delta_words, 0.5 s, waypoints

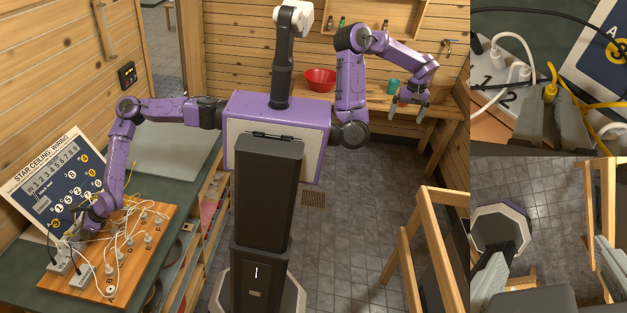R 674 662 1095, 0 100 0, 97 0 -24, 94. L -568 943 734, -71 68 -16, -22 0 98, 16. Base. Camera 1023, 0 62 79, 100 -1 0

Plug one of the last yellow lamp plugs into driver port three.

R right 0 L right 27 up 26 away 6 tipaway 0 B500500500
